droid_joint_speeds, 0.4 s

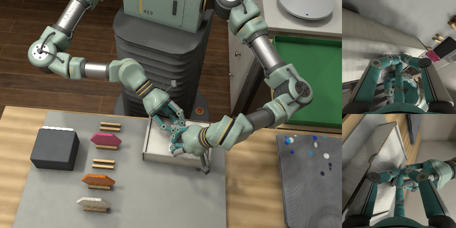R joints 70 16 -91 119 38 -52 100, 424 184 908, 33 83 -45, 66 14 74, 4, tips 0 -10 146, 9 5 146, -7 6 147. L joints 65 52 -61 99 -106 97 -7, 479 193 891, -7 -56 -83, 94 -31 13, 5, tips 0 13 147, 5 -4 143, -11 -6 146. Torso joints 309. Camera 948 272 1854, -51 -12 -85, -31 95 6

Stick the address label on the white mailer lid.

[0.00, 0.00, 0.00, 0.01, 0.00, -0.01, 0.00, 0.80, 0.000, -0.034, 0.000, 0.017, 0.008, 0.002, -0.023, 0.010, 0.000, 0.00, 0.00, 0.00, 0.00, 0.00, 0.00, 0.00, 0.81, 0.000, 0.003, 0.001, 0.016, -0.005, 0.003, 0.000, 0.000, 0.000, 0.000]
